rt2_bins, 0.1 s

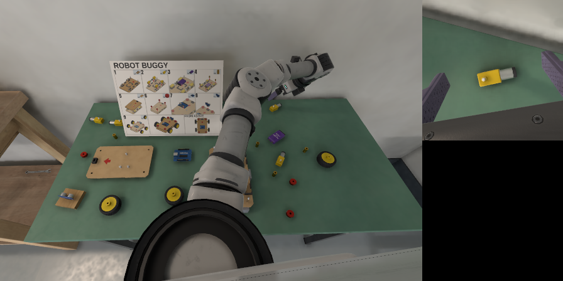R 851 -407 89, 45 18 -88, 38 -93 0, 110. Base. Head -7 54. Camera 242 -9 634, 58 -7 -81, -13 -99 0

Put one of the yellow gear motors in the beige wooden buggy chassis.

0 123 125 126 126 132 129 0 128 128 128 128 128
